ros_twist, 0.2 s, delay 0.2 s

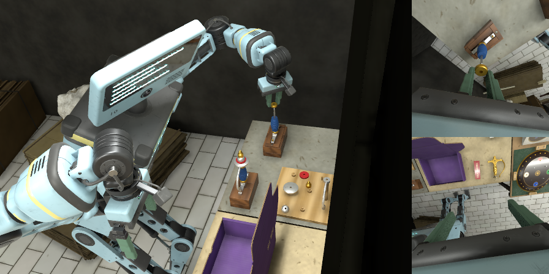R 288 -421 489, 0 0 -100, 0 -100 0, 110. L 452 375 214, -11 18 -98, -87 -50 1, 24. Base. Camera 634 -896 1187, -26 71 -65, 96 23 -13

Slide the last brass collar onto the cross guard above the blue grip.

right_twist: {linear: {x: 0.000, y: 0.000, z: 0.000}, angular: {x: 0.00, y: 0.00, z: 0.00}}
right_gripper: {position: 0.110}
left_twist: {linear: {x: 0.001, y: 0.000, z: -0.046}, angular: {x: 0.00, y: 0.00, z: 0.00}}
left_gripper: {position: 0.016}
cmd_vel: {linear: {x: 0.000, y: 0.000}, angular: {z: 0.00}}
